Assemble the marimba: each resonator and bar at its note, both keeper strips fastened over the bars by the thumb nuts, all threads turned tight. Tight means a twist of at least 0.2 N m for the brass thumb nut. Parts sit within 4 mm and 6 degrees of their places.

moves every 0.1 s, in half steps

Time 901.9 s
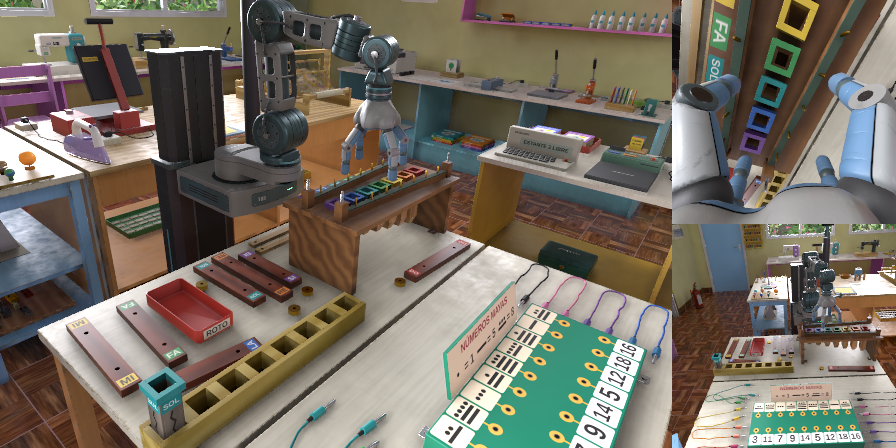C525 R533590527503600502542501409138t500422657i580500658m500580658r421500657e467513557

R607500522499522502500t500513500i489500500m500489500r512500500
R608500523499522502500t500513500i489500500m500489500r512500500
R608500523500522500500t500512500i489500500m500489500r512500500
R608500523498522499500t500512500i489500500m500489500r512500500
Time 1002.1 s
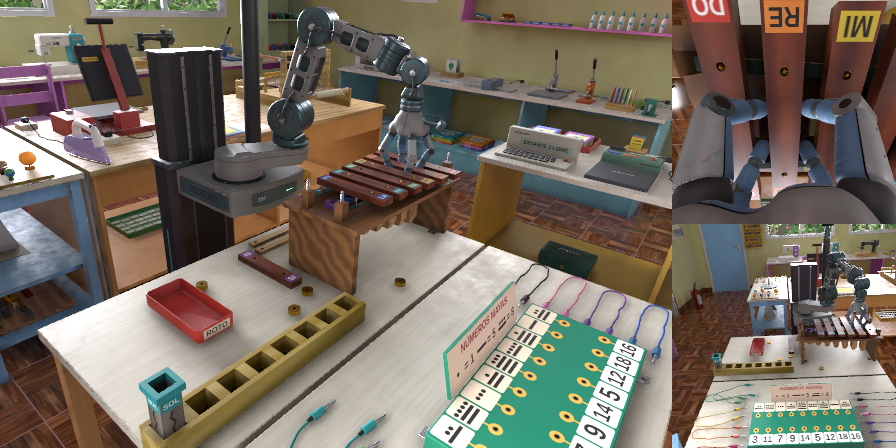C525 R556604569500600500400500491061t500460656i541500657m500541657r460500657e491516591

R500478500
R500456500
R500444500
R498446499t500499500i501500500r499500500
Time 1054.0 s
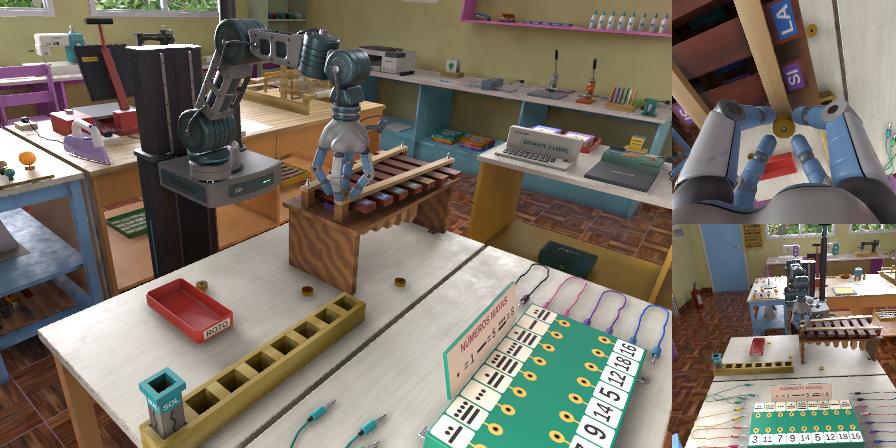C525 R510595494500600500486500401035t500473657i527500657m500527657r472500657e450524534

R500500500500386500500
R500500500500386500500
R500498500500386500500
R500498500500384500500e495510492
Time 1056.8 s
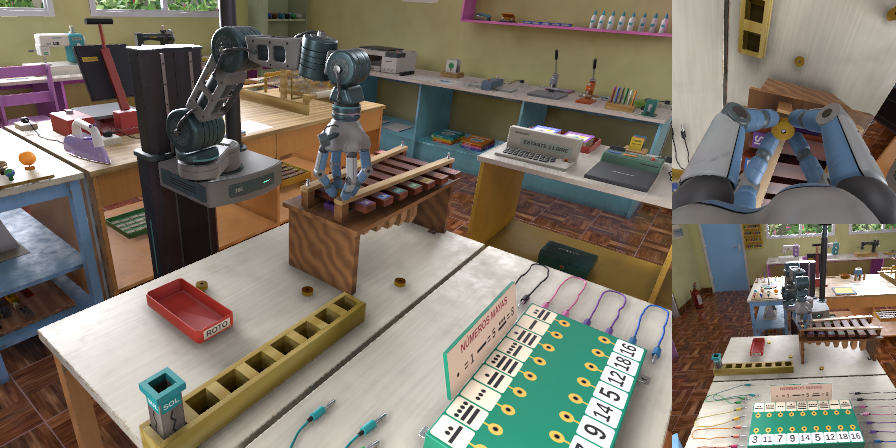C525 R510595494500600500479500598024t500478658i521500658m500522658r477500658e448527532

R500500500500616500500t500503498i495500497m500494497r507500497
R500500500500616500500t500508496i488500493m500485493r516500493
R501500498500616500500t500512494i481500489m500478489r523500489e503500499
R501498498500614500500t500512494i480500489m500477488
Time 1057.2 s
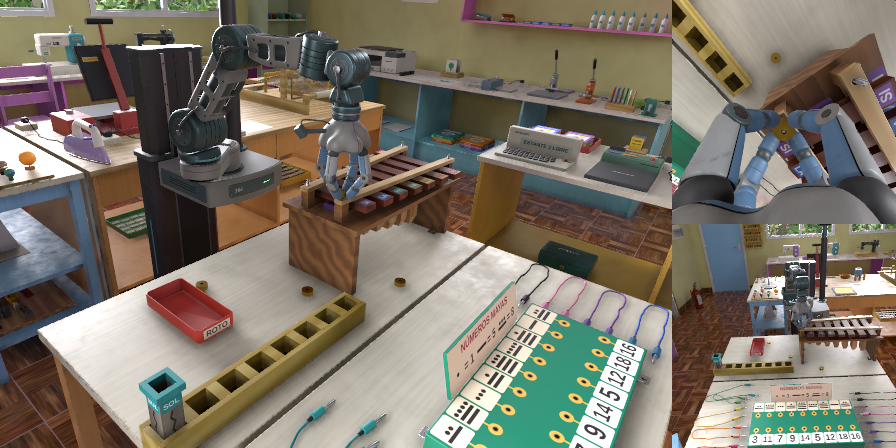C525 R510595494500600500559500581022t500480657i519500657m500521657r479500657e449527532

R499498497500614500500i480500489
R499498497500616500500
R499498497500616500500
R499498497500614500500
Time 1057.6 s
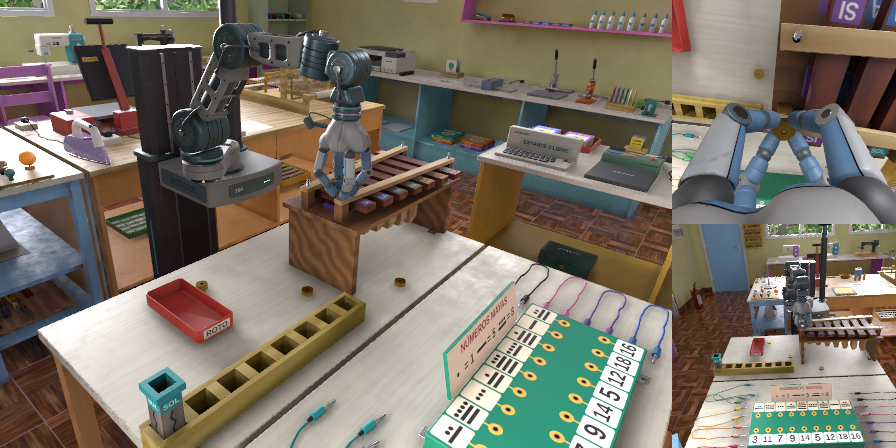C525 R510595494500600500599500511021t500480656i519500657m500520657r479500657e449526533

R499498497500614500500e501500498
R499498497500616500500
R498498496500616500500
R498498496500616500500
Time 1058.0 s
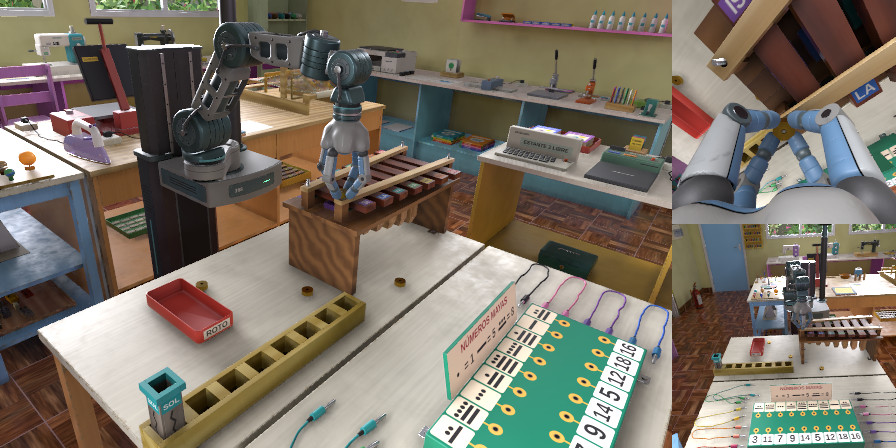C525 R510595494500600500575500434021t500480656i519500657m500520657r479500657e450525533

R498498496500616500500
R498498496500616500500
R497498498500616500500e497498501
R497498498500614500500
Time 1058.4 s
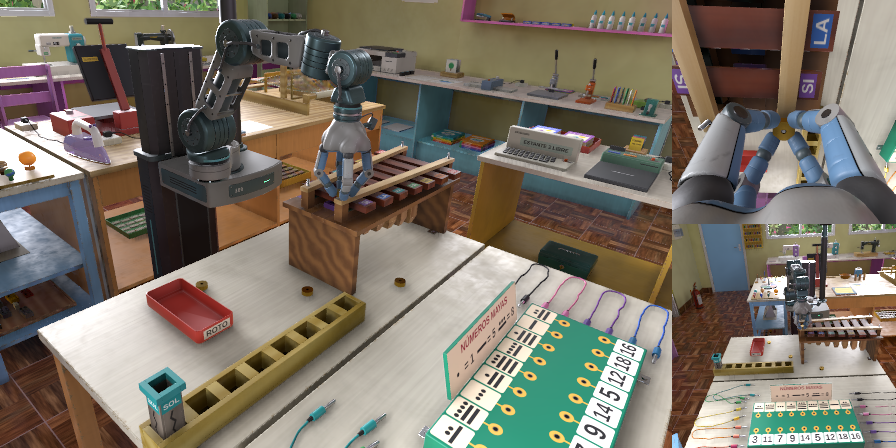C525 R510595494500600500501500400021t500480656i519500657m500520657r479500657e450524534

R497498498500614500500
R497498498500616500500
R497498498498616499500
R497498498500616500500
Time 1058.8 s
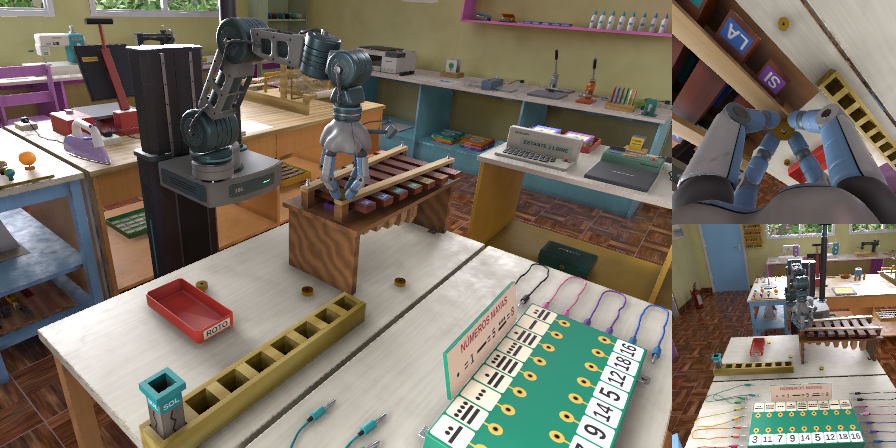C525 R510595494500600500427500432021t500480656i519500657m500520657r479500657e451523535

R497496498500616500500
R496498500500614500500e501498503
R496498500500614500500
R497496501500608500500
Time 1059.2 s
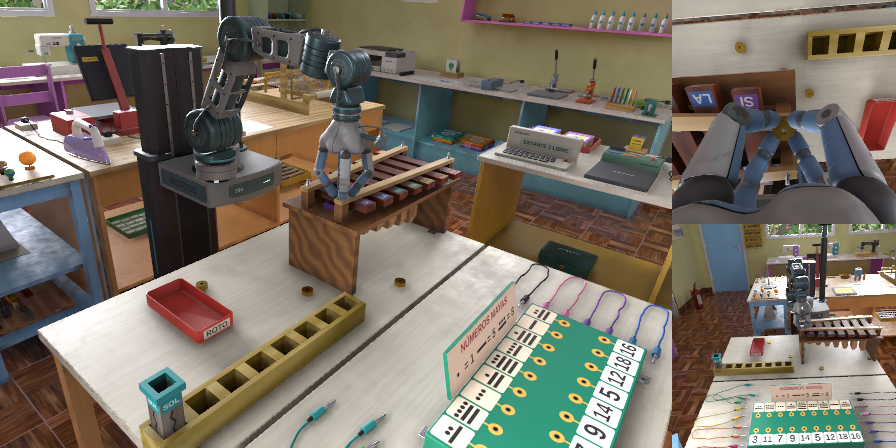C525 R510595494500600500400500508021t500480657i519500657m500520657r479500657e451522535

R498496499500570500500
hold
hold
hold
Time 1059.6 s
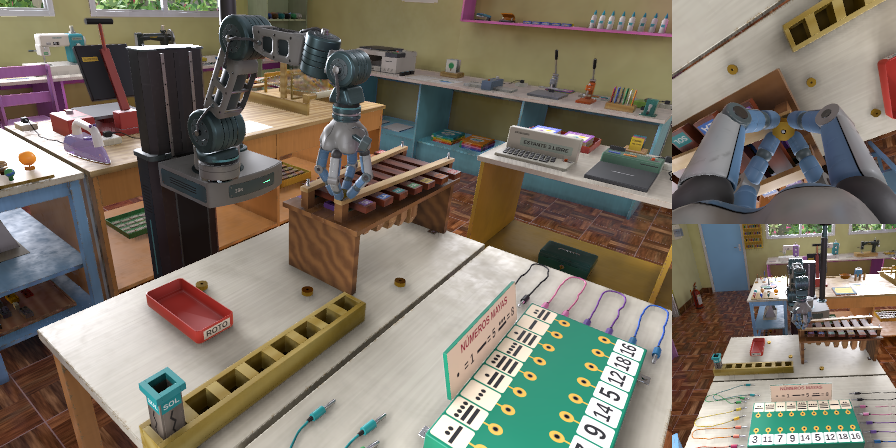C525 R510595494500600500407500538021t500480656i519500657m500520657r479500657e452521536

R497498501500496500500t500506497i489500495m500489495r511500495
R497498501500484500500t500499500i499500500m500499500r499500500
R498498499500446500500t500498500i502500500m500502500r498500500
R498498499500408500500t500496500i504500500m500504500r496500500
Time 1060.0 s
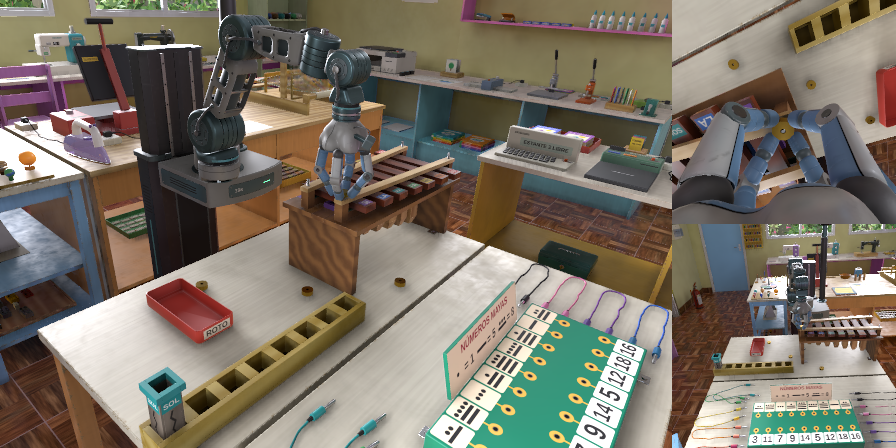C525 R510595494500600500402500522024t500478657i520500658m500521658r477500658e452521536

R499500502500388500500i504500500m500504500
R499500502500384500500i503500500m500503500
R500500500500386500500t500499500e493508493
R500500500500386500500
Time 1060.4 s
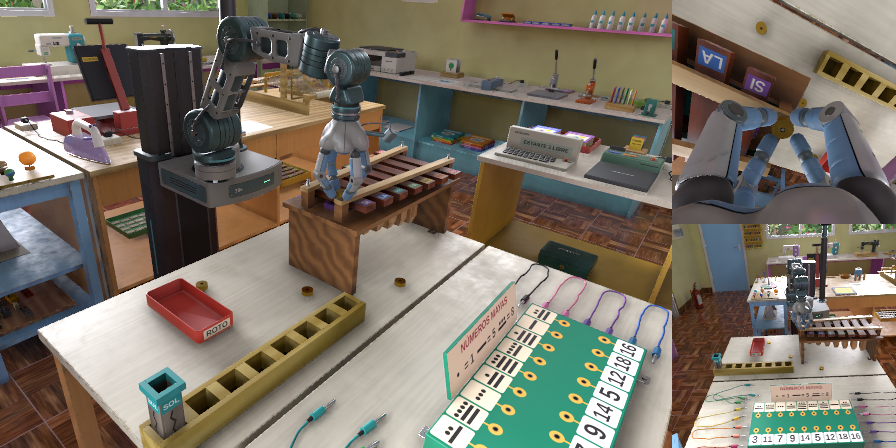C525 R510595494500600500417500444031t500475657i524500657m500525658r474500657e451522535

R500500500500384500500i502500500m500502500r499500500
R502500501500384500500t500499500i503500500
R502500501500386500500
R498500499500386500500
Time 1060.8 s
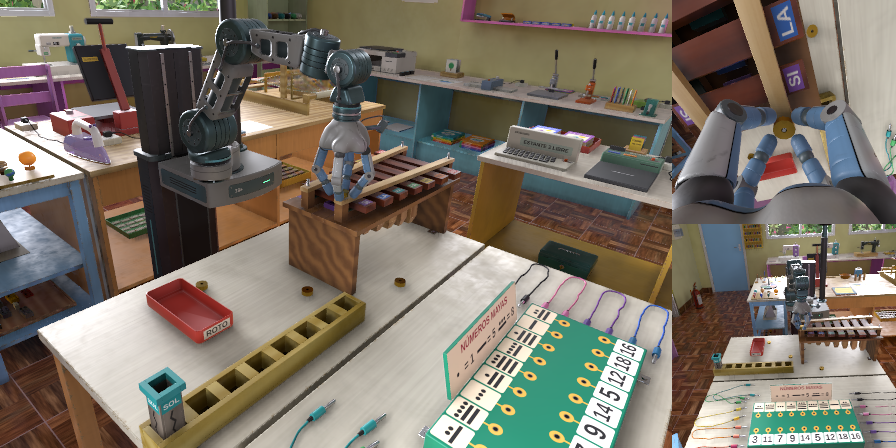C525 R510595494500600500486500401034t500474657i526500657m500527658r473500657e450523534

R498500499500386500500e493508493
R500500500500386500500
R500500500500386500500t500499501
R502500501500384500500
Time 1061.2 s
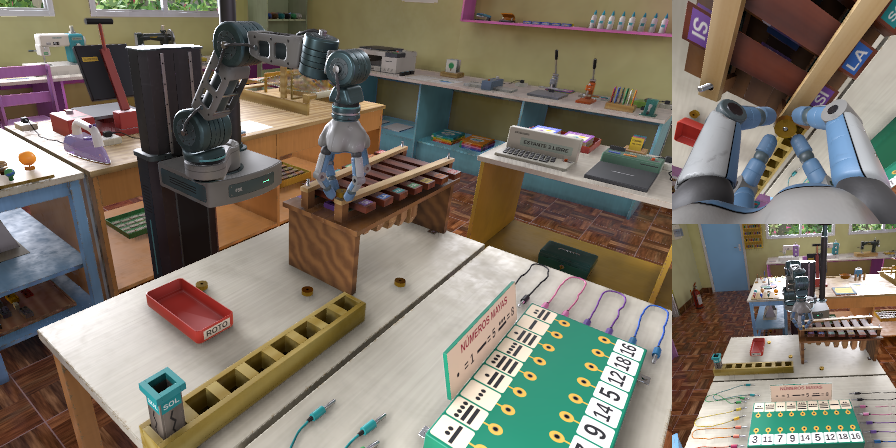C525 R510595494500600500564500423034t500473657i527500657m500527658r473500657e449525533

R502500501500384500500
R498500499500386500500
R498500499500386500500
R500500500500386500500e498508496
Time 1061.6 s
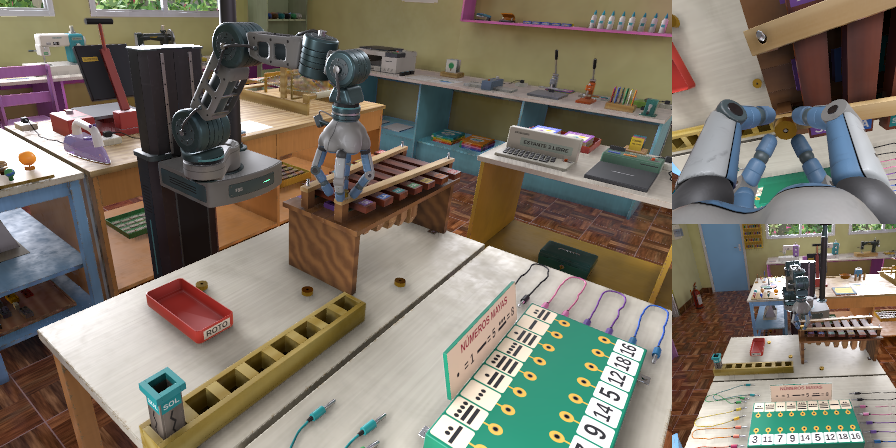C525 R510595494500600500600500496035t500473658i527500657m500527658r473500657e449525533

R502500501500386500500
R500500500500386500500
R500500500500384500500
R500498500500384500500
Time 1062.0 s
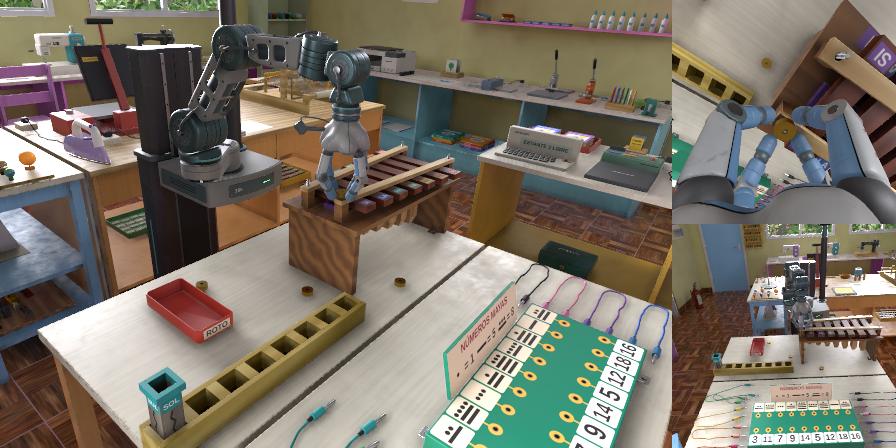C525 R510595494500600500570500571035t500473658i527500657m500527658r473500657e449527532

R500498500498386499500
R500500500498386499500
R499500502499386502500e500510500
R500500500499386502500
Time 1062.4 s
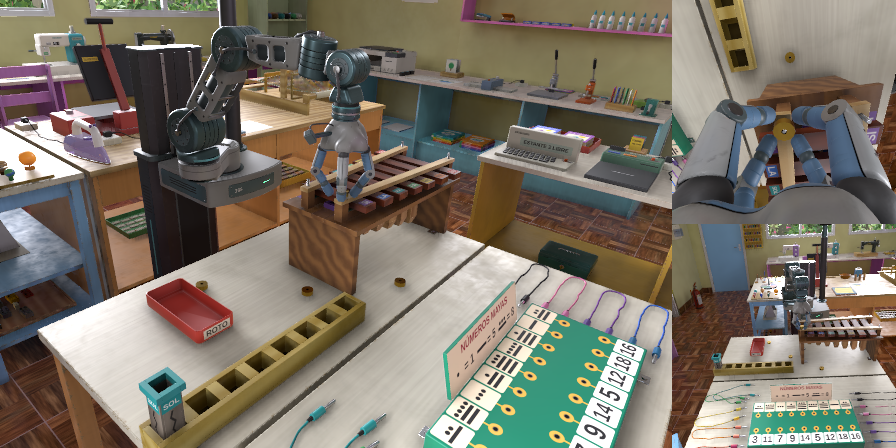C525 R510595494500600500494500600035t500473658i527500657m500527658r473500657e448528532

R500500500500386500500
R500500500500392500500
R500500500500430500500
hold
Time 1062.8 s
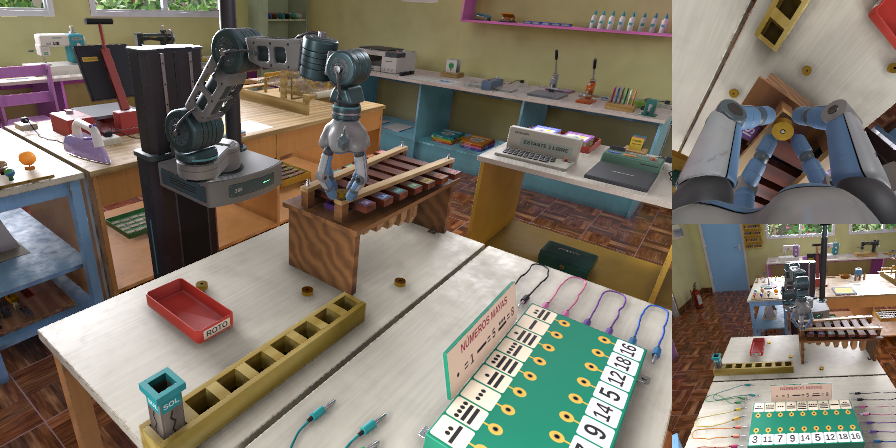C525 R510595494500600500431500572035t500473658i527500657m500527658r473500657e448528532

R500500500
hold
R500500500500500500500
R500500500
hold
R500500500500502500500t500506500i495500500m500494500r505500500
R500500500500508500500
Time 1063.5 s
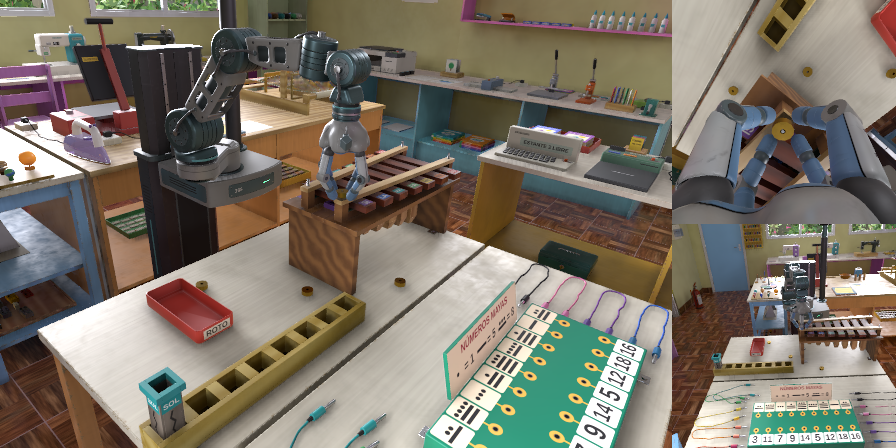C525 R510595494500600500430500571033t500474658i526500657m500526658r474500657e448528532

R500500500500534500500t500506500i495500500m500494500r505500500
R500500500500574500500t500506500i495500500m500494500r500500499
R500500500500602500500t500501499i495500500m500499499r499500499e498502499
R500500500500614500500i495500500r499500500
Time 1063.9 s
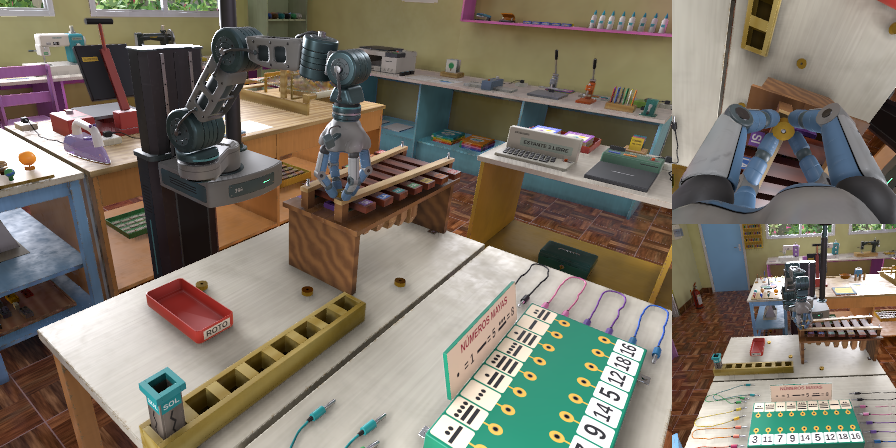C525 R510595494500600500469500595024t500479658i520500658m500522659r476500657e448528532

R500500500500616500500t500506498i496500498m500492497r506500499
R502500501500614500500t500511496i489500494m500483493r514500494
R503500499500614500500t500515493i482500489m500476488r522500489
R501500498500616500500t500515493i480500489m500475487r521500489
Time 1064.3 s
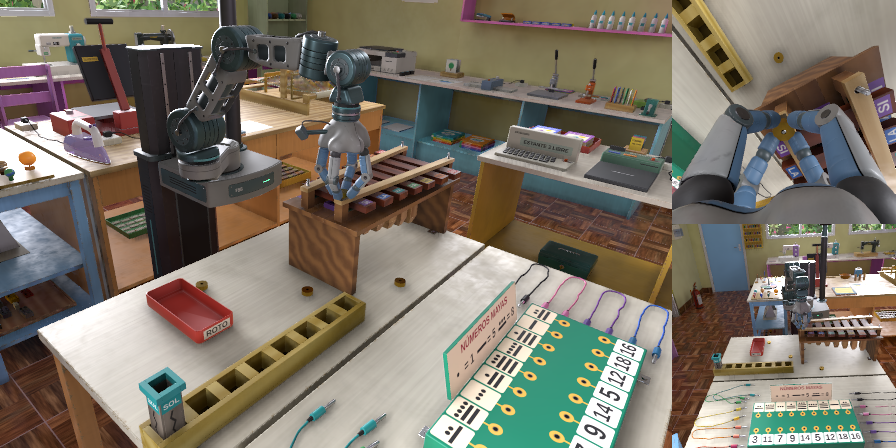C525 R510595494500600500549500587021t500481657i519500657m500521658r478500657e449527532

R501498498500616500500t500515493e500500500
R501498498500616500500m500476487
R501498498500614500500
R500498496500614500500
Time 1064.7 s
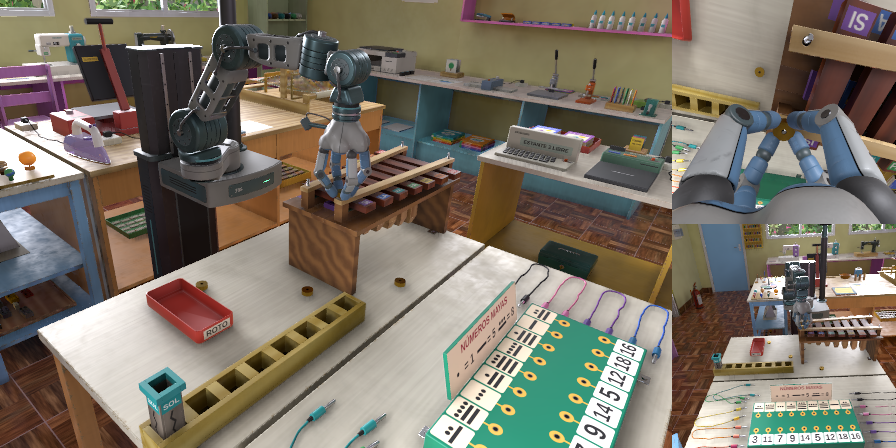C525 R510595494500600500598500522021t500481657i519500657m500521658r478500657e449526532

R500498496500616500500
R500498496498616499500
R500498496498616499500e500500500
R499498494500616500500
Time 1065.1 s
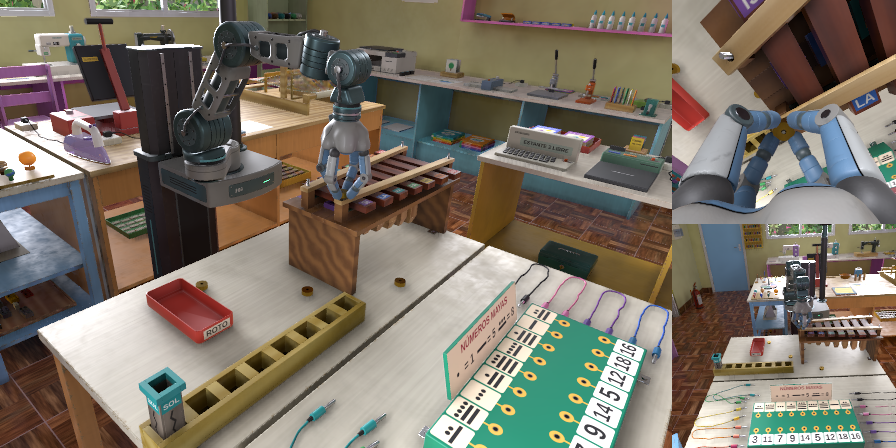C525 R510595494500600500582500442021t500481658i518500657m500521658r478500657e449525533

R499498494500616500500
R498498496500616500500
R496498495500616500500
R496498495500616500500
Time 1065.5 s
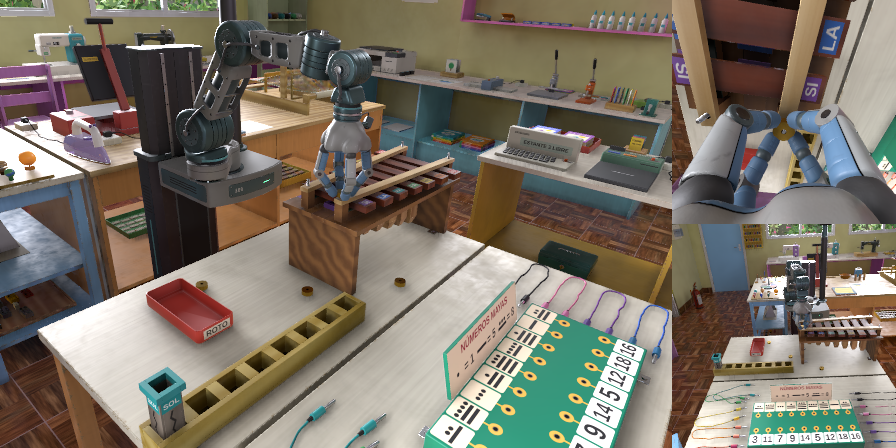C525 R510595494500600500512500401021t500481658i519500657m500521658r479500657e450524533

R495498497500616500500
R495498497500616500500
R495498497500616500500e499498502
R494498499500616500500
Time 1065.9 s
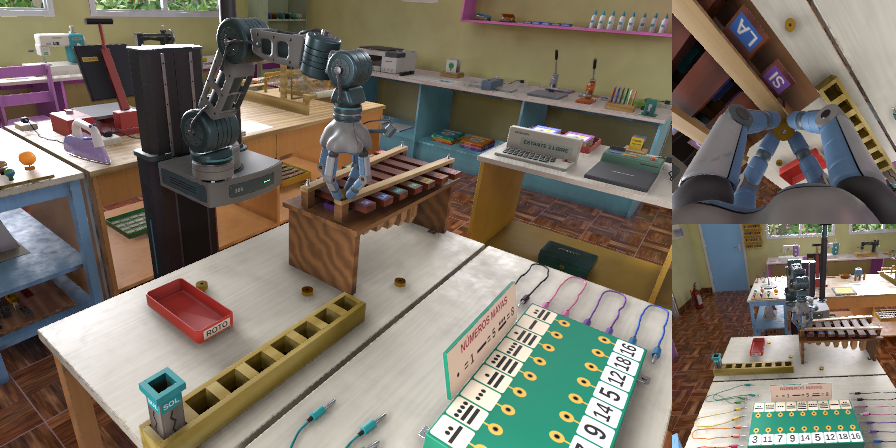C525 R510595494500600500434500424021t500481658i518500657m500521658r478500657e451523534

R494498499500614500500
R496498500500614500500
R496498500500616500500
R496498500500616500500e502496504
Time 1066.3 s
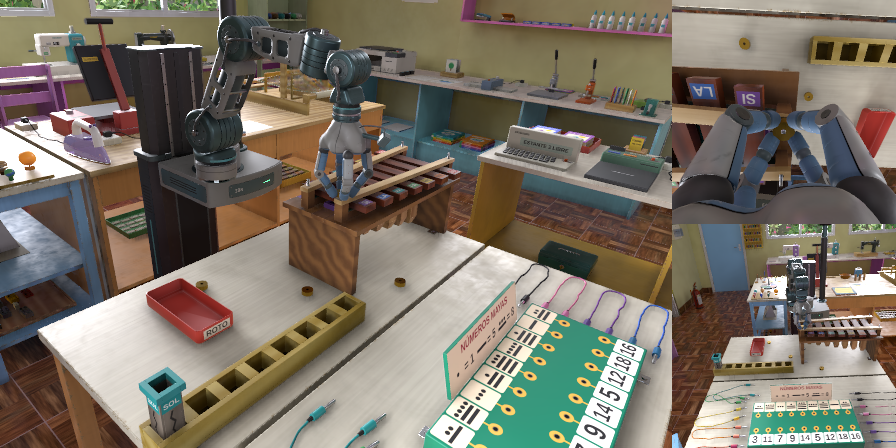C525 R510595494501600500400501498021t500481658i518500657m500521658r478500657e451522536

R496498500502590501500t500514493i481501489r521501489
R497498501502546501500
hold
Ri481501489r521501489
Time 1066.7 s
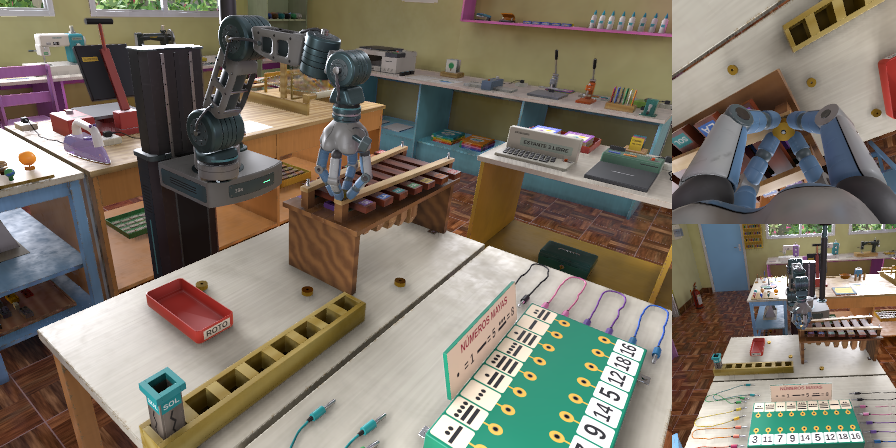C525 R510595494500600500408500538021t500481658i518500657m500521658r478500657e452522536

Ri481501489r521501489
Rt500511495i486501492m500482491r516501492
R497498501499494502500t500504499i495500498m500494498r506500498
R497498501499482502500t500499500i501500500m500501500r499500500
R497498501500446500500t500497500i503500500m500503500r497500500
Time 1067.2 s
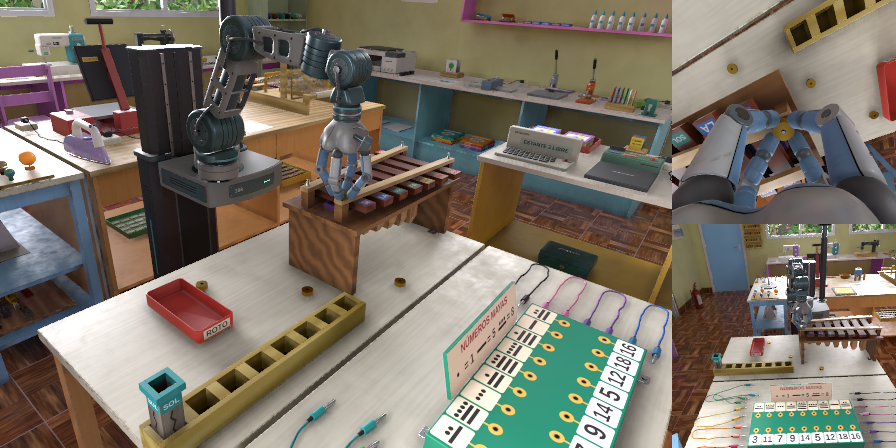C525 R510595494500600500406500534023t500480658i520500657m500522658r477500657e452522536

R497500501500408500500t500495499i505500499m500505499r495500499
R499500502500388500500t500493499i507500500m500506499r493500500
R500500500500384500500t500494499m500504499r495500500
R500500500500384500500t500497500i503500501r500500501e492508490
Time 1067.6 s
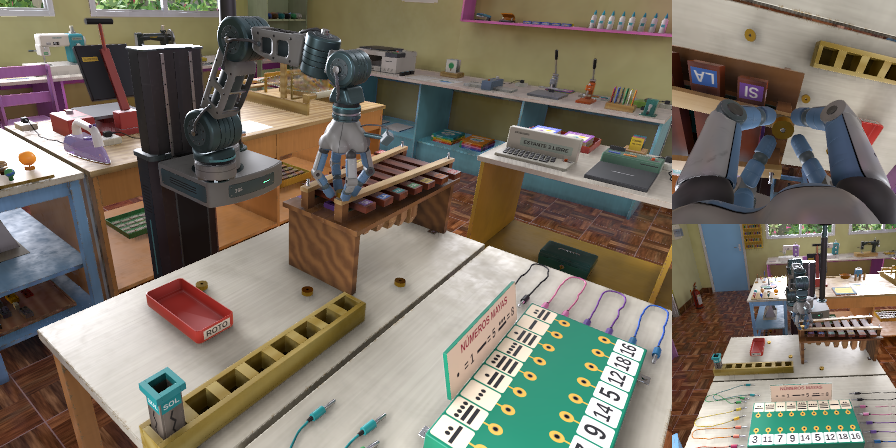C525 R510595494500600500408500462036t500472657i526500657m500527657r471500657e451522535

R500500500500386500500t500500501r502500500
R500500500500386500500t500501500
R500500500500386500500
R500500500500384500500t500501500
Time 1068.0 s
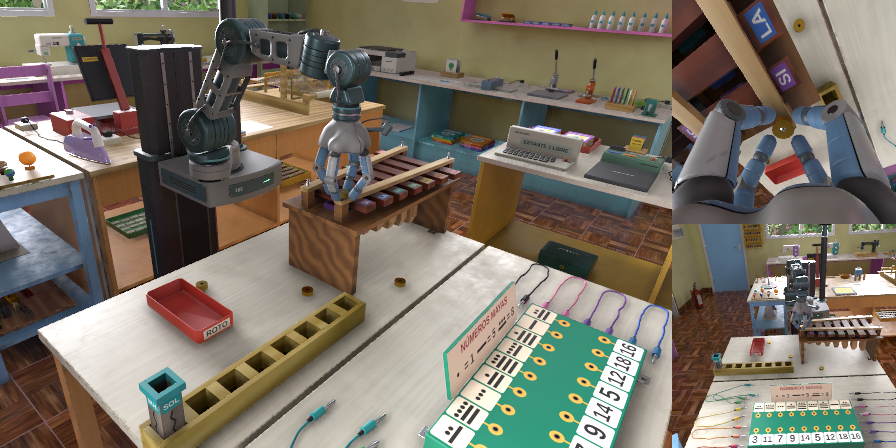C525 R510595494500600500466500406036t500472657i527500658m500528657r472500657e450523534

R500500500500386500500
R500500500500386500500
R500500500500386500500e495512492
R500498500500384500500
